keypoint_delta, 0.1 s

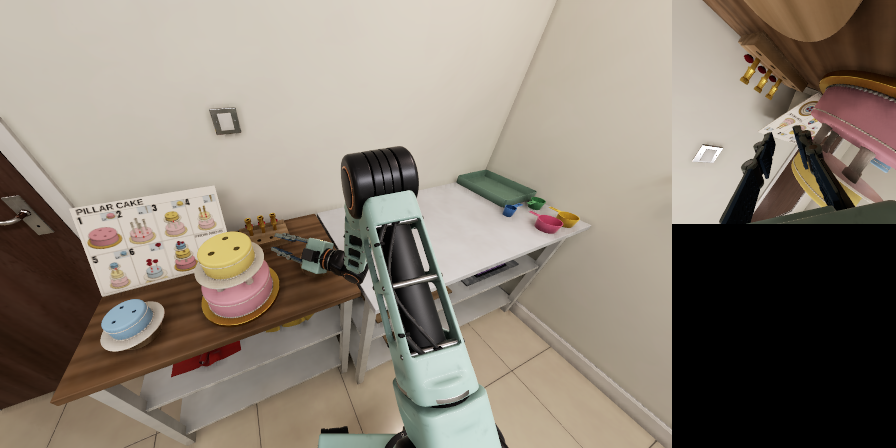R -187 501 559, -87 11 49, -25 75 -61, 34. Base. Camera 650, 0 60 80, 100 0 0

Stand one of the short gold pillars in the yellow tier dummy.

R490491511515521518509511510 B500500500
